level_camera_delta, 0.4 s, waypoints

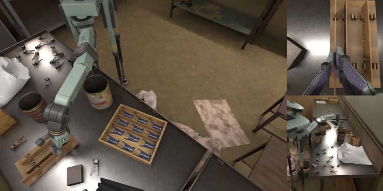R -403 785 232, -28 91 -30, -74 0 67, 2. Base. Camera 840, -1 82 57, 100 1 0

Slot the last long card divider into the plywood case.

R519455505500478500498 B500500500
